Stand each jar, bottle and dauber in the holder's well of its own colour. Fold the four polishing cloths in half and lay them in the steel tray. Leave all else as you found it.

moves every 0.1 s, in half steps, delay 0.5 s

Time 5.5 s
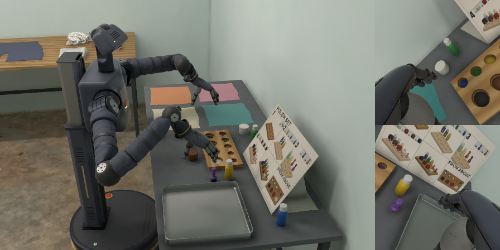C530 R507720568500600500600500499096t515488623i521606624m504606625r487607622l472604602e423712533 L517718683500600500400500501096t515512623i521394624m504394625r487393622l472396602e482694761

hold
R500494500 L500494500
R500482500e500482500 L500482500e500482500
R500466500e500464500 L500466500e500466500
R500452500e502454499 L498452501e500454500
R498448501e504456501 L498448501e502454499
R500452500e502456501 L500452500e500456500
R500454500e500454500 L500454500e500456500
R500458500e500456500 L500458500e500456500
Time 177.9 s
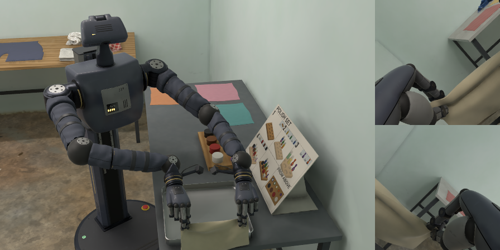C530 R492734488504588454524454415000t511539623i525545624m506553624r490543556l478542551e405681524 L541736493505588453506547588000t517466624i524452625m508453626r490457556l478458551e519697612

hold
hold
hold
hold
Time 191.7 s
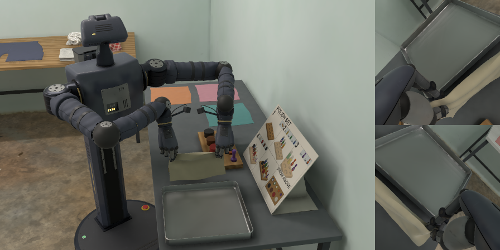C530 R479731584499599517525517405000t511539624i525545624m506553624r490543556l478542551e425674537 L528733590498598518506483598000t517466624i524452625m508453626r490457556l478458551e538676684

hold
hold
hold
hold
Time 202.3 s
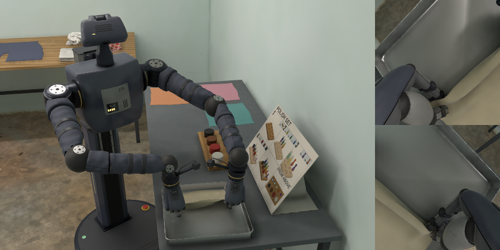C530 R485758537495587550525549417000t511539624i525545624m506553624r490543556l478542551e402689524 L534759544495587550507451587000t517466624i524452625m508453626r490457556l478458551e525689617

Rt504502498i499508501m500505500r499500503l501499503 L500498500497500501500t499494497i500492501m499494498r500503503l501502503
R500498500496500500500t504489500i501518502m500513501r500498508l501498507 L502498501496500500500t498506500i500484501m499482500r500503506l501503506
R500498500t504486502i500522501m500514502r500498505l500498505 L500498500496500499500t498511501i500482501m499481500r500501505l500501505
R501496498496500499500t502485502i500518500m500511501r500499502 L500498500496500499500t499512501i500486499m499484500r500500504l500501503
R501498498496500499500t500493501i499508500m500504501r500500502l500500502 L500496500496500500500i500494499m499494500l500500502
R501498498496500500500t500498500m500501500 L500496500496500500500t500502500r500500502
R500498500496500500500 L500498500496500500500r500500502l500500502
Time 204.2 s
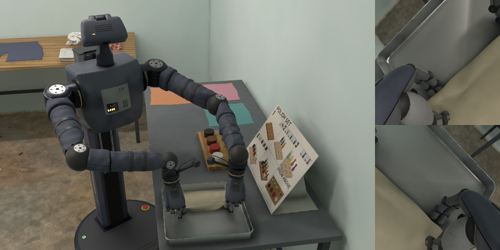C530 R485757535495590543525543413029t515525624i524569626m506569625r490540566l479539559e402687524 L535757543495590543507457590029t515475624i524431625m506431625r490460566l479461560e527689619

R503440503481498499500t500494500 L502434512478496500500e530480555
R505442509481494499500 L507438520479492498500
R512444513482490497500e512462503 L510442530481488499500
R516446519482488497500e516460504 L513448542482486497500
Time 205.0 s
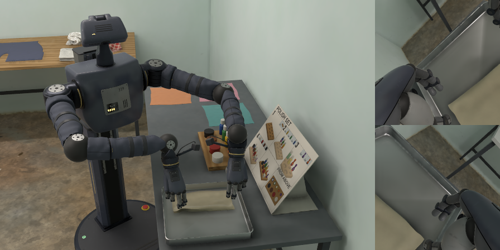C530 R487738532497598520528520406042t515519624i524575626m506575625r490540566l479539559e404674522 L536736542498598518501482598042t515482624i524424625m506424625r490460566l479461560e537681638

R518466520486484497500 L513470537490484498500
R514476514490488498500 L509480527494488498500
R509484510494492498500 L506488517496492499500
R504494506 L503494508
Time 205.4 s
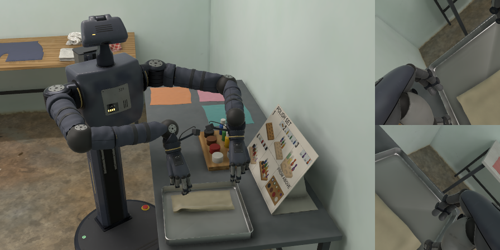C530 R491727536498600507539508408043t515518624i524576626m506576625r490540566l479539559e408666524 L539726551500600505488495599043t515482624i524424625m506424625r490460566l479461560e541678654

hold
hold
hold
L499500502 B500500502
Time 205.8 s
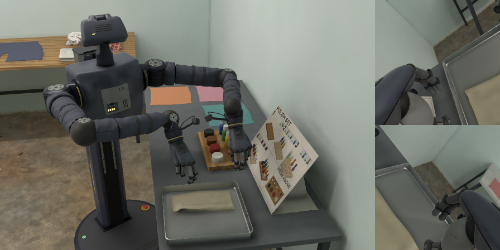C530 R495720540500600498548499412043t515518624i524576626m506576625r490540566l479539559e410663526 L542720558501600498477502597043t515482624i524424625m506424625r490460566l479461560e541676663

B500500507
B500500515
B500500524
L503500503 B500500532
R501498503 B500500539
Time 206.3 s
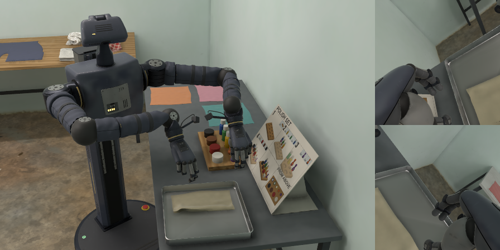C530 R495720540500600498549498413043t515518624i524576626m506576625r490540566l479539559e411663526 L542720559501600498477502597043t515482624i524424625m506424625r490460566l479461560e541676664

R501498503 B500500546
B500500552
R502500501 B500500558
L501500503 B500500564
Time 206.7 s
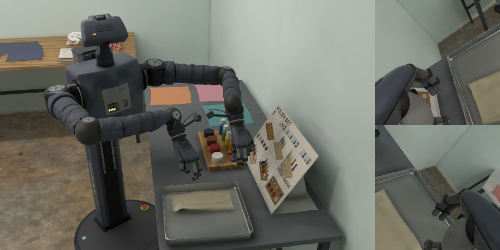C530 R500720545501600498553498416043t515518624i524576626m506576625r490540566l479539559e418663526 L546720566501600498472502596043t515482624i524424625m506424625r490460566l479461560e540676673

R501500503 B500500570
B500500574
B500500577
B499500580
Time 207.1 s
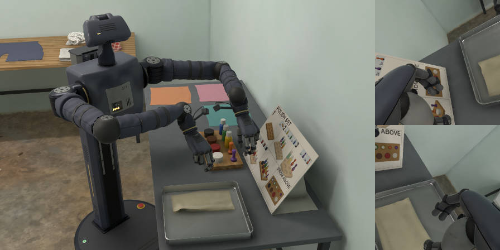C530 R513720560501600499565498424043t515518624i524576626m506576625r490540566l479539559e436663530 L556720587502600498458502591043t515482624i524424625m506424625r490460566l479461560e534676693

L500500500500498500500 B499500583
L498498501 B500500585
B500500585
R500500500500498500500 B500500585
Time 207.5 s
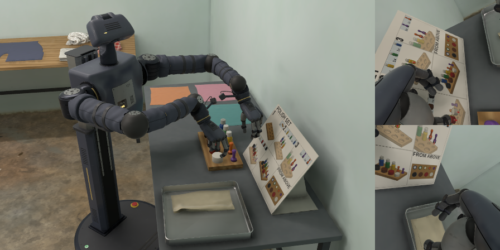C530 R529720585501600499579498439043t515518624i524576626m506576625r490540566l479539559e460663540 L564720621502600499440502580043t515482624i524424625m506424625r490460566l479461560e520676720

B500500584
B500500583
B499500580
B499500577
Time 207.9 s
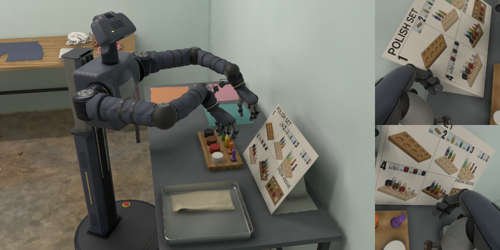C530 R539720618501600499592498461043t515518624i524576626m506576625r490540566l479539559e483663557 L565720661502600499422502562043t515482624i524424625m506424625r490460566l479461560e497676747

B500500573
L500500498 B500500569
B500500563
B500500557
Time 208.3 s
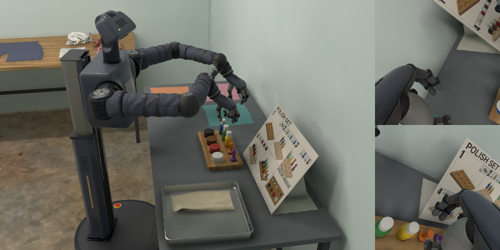C530 R541720652501600499599498485043t515518624i524576626m506576625r490540566l479539559e502663579 L555720701502600500409502541043t515482624i524424625m506424625r490460566l479461560e469676766

L500498498 B500500551
B500500545
B500500537
R502500498 L502500498 B500500530
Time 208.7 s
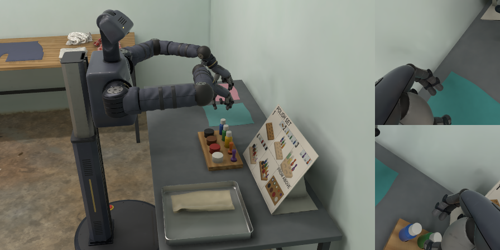C530 R536720681502600500600498507043t515518624i524576626m506576625r490540566l479539559e513663601 L539720732502600500402502521043t515482624i524424625m506424625r490460566l479461560e442676777

R502500496500502500500 L502500496500502500500 B500500522
B500500514
R500500496
hold
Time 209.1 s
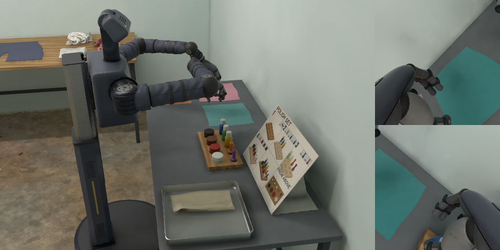C530 R529720700502600500598498521043t515518624i524576626m506576625r490540566l479539559e518663616 L525720751502600500400502506043t515482624i524424625m506424625r490460566l479461560e423676781

hold
hold
L500500500
hold
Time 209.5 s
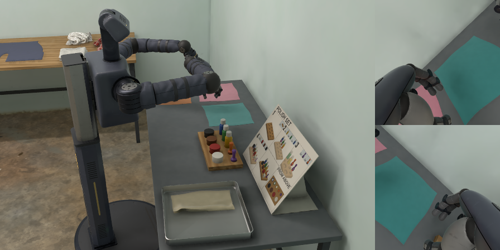C530 R526720707502600500597498526043t515518624i524576626m506576625r490540566l479539559e519663622 L519720757502600500400502501043t515482624i524424625m506424625r490460566l479461560e417676782

hold
R512506502 L512506502
R524514503 L524514503
R539526507 L540526505
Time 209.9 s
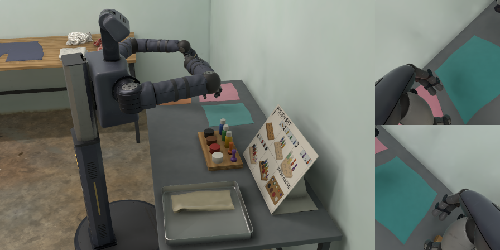C530 R526720707502600500597498526043t515518624i524576626m506576625r490540566l479539559e519663621 L519720757502600500400502501043t515482624i524424625m506424625r490460566l479461560e417676782

R551534509 L551534509500498500500
R559542510 L559542510
R561546510 L561546510500498500500
R561550510502502498500e496528514 L561552510
R557556509e494528515 L557556509e554522471
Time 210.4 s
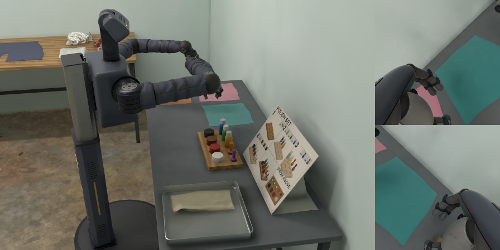C530 R529722707502600500597498526043t515518624i524576626m506576625r490540566l479539559e519665621 L523722757502600500400502502043t515482624i524424625m506424625r490460566l479461560e422678781

R551560509 L554560507500498498500e546520470
R547562508 L550560506
R540570505 L540572505
R534572504 L533572506
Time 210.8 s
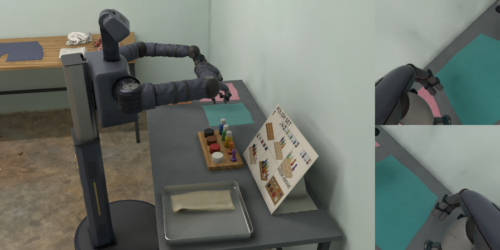C530 R542731709501600499597499526043t515518624i524576626m506576625r490540566l479539559e518671623 L535731760502600500400502500043t515482624i524424625m506424625r490460566l479461560e433683776

R524566503 L524568503
R516556502 L516556502
R508540501 L508542501
R502528498e495512509 L504528501
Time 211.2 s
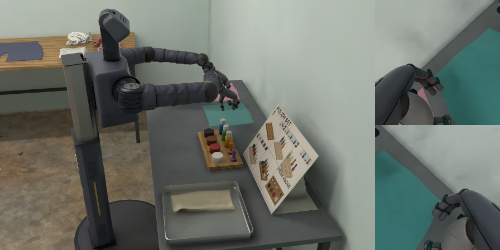C530 R553744711502600500597498525043t515518624i524576626m506576625r490540566l479539559e516679627 L546744761502600500400502500043t515482624i524424625m506424625r490460566l479461560e443688769

R500514500
R500504500 L500502500
hold
hold
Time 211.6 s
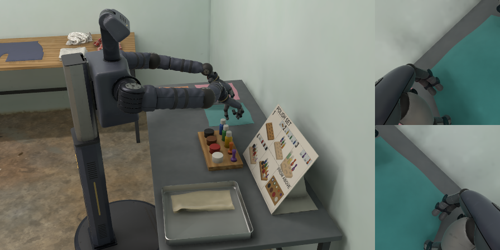C530 R557758712502600500597498525043t515518624i524576626m506576625r490540566l479539559e513687630 L551758762502600500400502500043t515482624i524424625m506424625r490460566l479461560e448694763

hold
R500502500 L500502500
R500506500 L500504500
R498508500 L500506498
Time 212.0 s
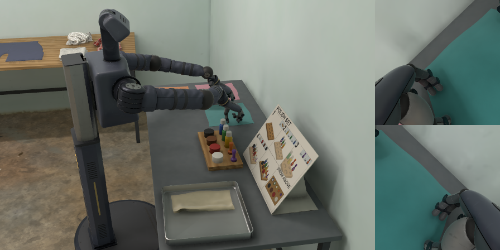C530 R558760712502600500597498525043t515518624i524576626m506576625r490540566l479539559e513687631 L551760762502600500400502499043t515482624i524424625m506424625r490460566l479461560e448695762

R500508500
R500508500 L500502500
L500504500
hold
R500510500 L502504500
L500506500
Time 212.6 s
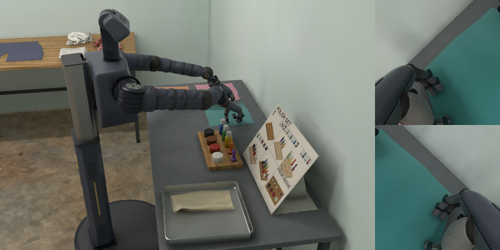C530 R558761712502600500597498525043t515518624i524576626m506576625r490540566l479539559e513688631 L551761762503600500400503499043t515482624i524424625m506424625r490460566l479461560e448696762

hold
R500508498
Rt501504501i500495500m500496500 L502508502t501495500i500504500m500504500
R500510498t501505500i500494500m500495500 Lt500494500i500505500m500505500
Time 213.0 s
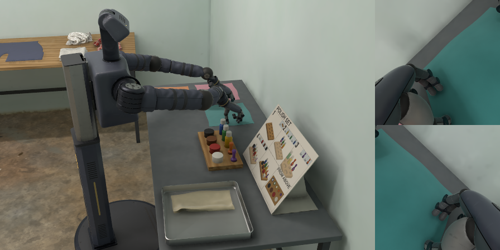C530 R558762712502600501597498525043t514518624i524576626m506576625r490540566l479539559e512688631 L551762762503600500400503499043t515482624i524424625m506424625r490460566l479461560e449696762

Ri500494500m500495500 Lt500494500m500505500
Rt500506500i500494500m500495500 L502508500i500505500m500505500
R504510501i500494500m500495500 Lt500499500i500505500m500505500
Ri500494500m500495500 Li500505500m500505500
Rt501500500i500494500m500495500 Li500505500m500505500
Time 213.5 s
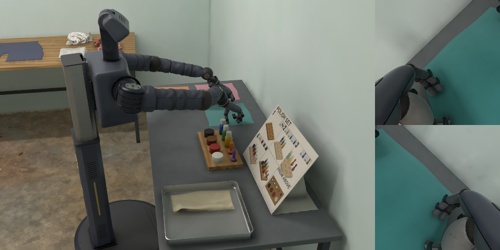C530 R558761712502600501597498525039t515520625i524573626m506574625r490540566l479539559e512688631 L551762762502600500400502499040t515482624i524426625m506426625r490460566l479461560e449696762

Ri500494500m500495500 Li500505500m500505500
Ri500494500m500495500 Li500505500m500505500
Ri500494500m500495500 Li500505500m500505500
Ri500494500m500495500 Li500505500m500505500
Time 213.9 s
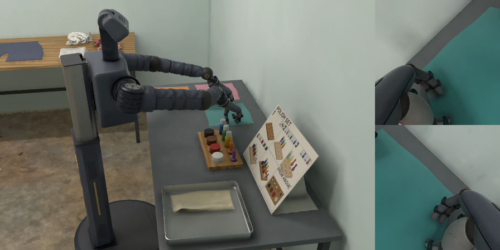C530 R557761712502600501597498525030t514521625i524565626m506567625r490540566l479539559e512688631 L551762762502600500400502499033t515481625i524433625m506433625r490460566l479461560e449696762

Ri500493500m500495500 Li500505500m500505500
Ri500493499m500494500 Li500505500m500505500
Ri500493498m500494499 Li500505500m500505500
Rm500494499 Li500505500m500505500
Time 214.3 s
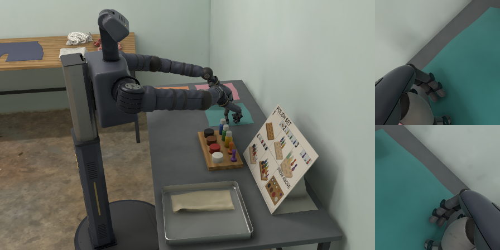C530 R557761712502600501597498525025t514520625i524558626m506561626r490540566l479539559e512688631 L551762762502600500400502499027t515481625i524439625m506439625r490460566l479461560e449696762

Rm500494499 Li500506500m500505500
Rm500495500 Li499506499m500505500
Rt501506500i500502501m501500500 L502510500t501491499i499502499m500502499
Rt501514498i499499500m500498499r500500499 Lt501482497i498505498m500505497r500500498l500500498
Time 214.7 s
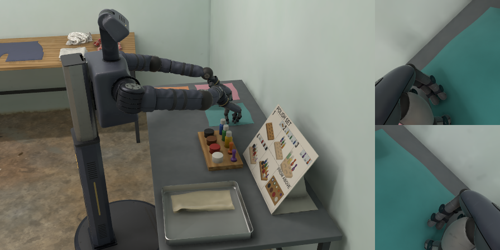C530 R558761712502600501597498525018t514520625i524550626m506555626r490540566l479539559e512688631 L551762762502600500400502499021t515481625i524445626m506445625r490460566l479461560e449696762

Rt502522495i497494497m499494496r500500497l500500497 Lt502474494i497508496m499508495r500500497
Rt503528493i496490496m499490495 Lt502474493i498506497m499508495r500500497l501500497
Rr500500497 L504508501t502482495i499503498m499507497r500500497
R502502500500500500500t501500501i502504502m500504503r500500503l500500503 L502504500500500500500t501500501i502495502m501494503r500500503l500500502
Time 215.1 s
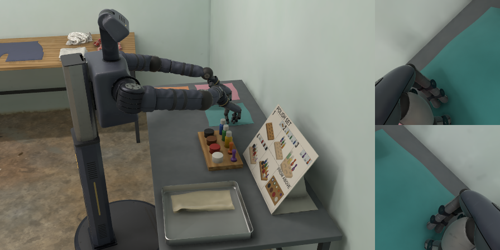C530 R557761712502600501597498525013t514520625i524547624m506548625r490540566l479539559e512688631 L551762762502600500400502499015t515481625i524451625m506451626r490460566l479461560e449696762

Rt501507499i501499500m499500501r500501501l500500502 Lt501493499i501499500m500497502r500500501l500500501
Rt502515495i499495497m499496498r500501498l500501499 L502504502t502485496i499504498m499503499r500499498l500499499
Rt502518494i497492497m499493497r500500497l501500497 Lt502481494i498507497m499507497r500500497l501500497
Rt502517494m499494497r500500497l501501498 L502504500r500500497l501500498
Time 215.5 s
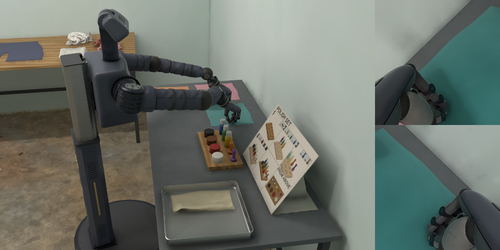C530 R557762712502600501597498525000t515534623i521543623m506543622r490540563l479539557e512689631 L551762762502600500400502499000t515467622i521459622m505458621r490460563l479461557e449696762

Ri498493497r500500497l501501498 Lr500500497l500500498
Rl500500498 Li497506497m500505497l500500498
R504500501t502517494r500500497l500500498 L502502500r500500497l500500498
R504496501r500501497l500500498 L502496500t502484494r500499497l500499498
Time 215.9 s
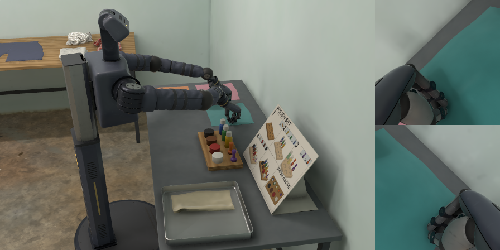C530 R557762712501600501597498525000t515536623i523544623m506543623r490541563l478540557e512689631 L551762762502600500400502499000t515464623i522456623m505457623r490459562l479460557e449696762

R504490501t502515495i498495498m499497498r500500498 L502490502500500502500t502486495i499503498m501503498r500500498l500500499
R504486501t500501499i502508502m500509501r500500502l501500501 L504484502t502499499i503487504m502491502r500500502l500500502
R506486501500500502500t500482501i503526503m502529504r500499507l501498503 L504484501t501517502i503470504m502473504r500501507l500501504
R512490502t499473501i501535501m501536502r499500505l500499505 L508488499t501526502i503464503m502461504r500500505
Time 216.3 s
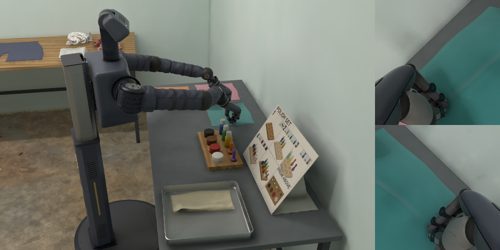C530 R557762712502600501597498525000t515537623i523544624m507543623r490540560l479540554e512688631 L551762762502600500400502499000t515464623i523457623m504458622r490459559l479461554e449696762

R512494502i500527500m499524500r499500503l500499504 L512494500500500502500i499472499m501474501r500500503
Ri498517498m498515498r500500502l500500503 Lt500513500i498485498m501483499r500500502l500500502
Rt500495500r500500502
Rr500500502 Lr500500502
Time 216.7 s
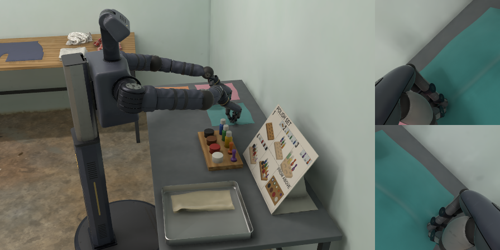C530 R558760712501600500597499525000t516537623i524548625m507548624r491540559l479540554e513687631 L552760763501600500400501499000t515463622i524452625m504453623r490460559l479460554e449695762

Rm500501500l500500501 Li500499500l501500502
hold
hold
hold
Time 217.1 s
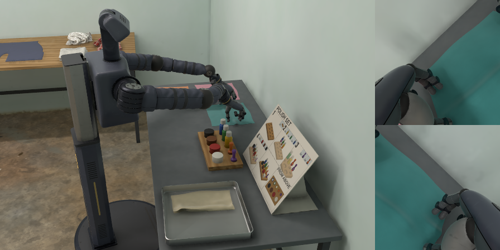C530 R560759713501600500597499525055t515512624i524581626m506581625r490540564l479539558e513687632 L553759762500600500400500499055t515488625i524418626m506419626r491460564l478461557e451694760

hold
hold
hold
hold
hold
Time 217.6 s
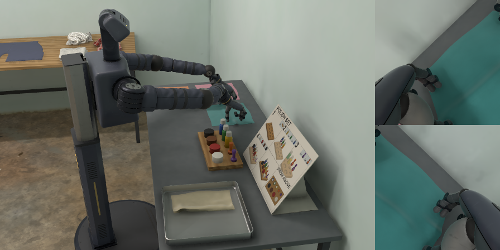C530 R560759713501600500597499525059t515510624i524583625m506583625r490540566l479539560e513687632 L553759763500600500400500499058t515490625i523417626m507416625r491460566l479461560e451694761

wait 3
R500504500 L500502500
R500510500 L500510500
R500518500 L500516500
R500520500 L500518500
R500518500 L500512500
R500516500
L500506500
Rt501501500
R498514498m500501501 L502508502
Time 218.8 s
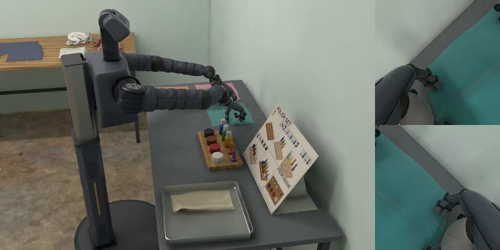C530 R560761713501600500597499525059t515510624i524583625m506583625r490540566l479539560e512689632 L553761763500600500400500499058t515490625i523417626m507416625r491460566l479461560e451696759

R498512498
Rt501502501 L500510502
hold
hold
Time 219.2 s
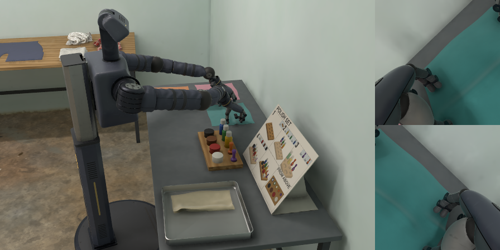C530 R560762713500600500597499525059t514509624i524583625m506583625r490540566l479539560e511689633 L553762762501600500400501499058t515490624i523417626m506416625r491460566l479461560e452696759

hold
Lm499500500
hold
hold
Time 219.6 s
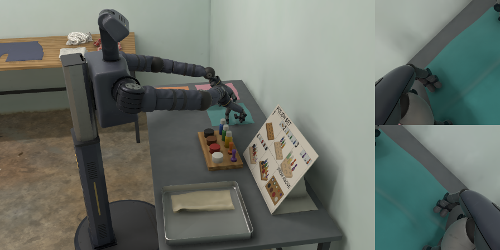C530 R560762713501600500597499525058t515511625i524583625m506584625r490540566l479539560e512689633 L553762762501600500400501499058t515490624i523417626m507416625r491460566l479461560e452696759

hold
R500512500t501500500
hold
Rt500504500i500495500m500495500 Lt500495500i500504500m500505500
hold
Ri500495500m500495500 Li500504500
Ri500497500m500495500 Li500505500m500505500
Rm500495500
R502514500m500495500
Rt501506499i500498500m500496499 Lt501493499i500503499
Rt501515498i500494499m500493498r500500497l501500498 Lt501485499i500507499m500506499r499500498l500500498
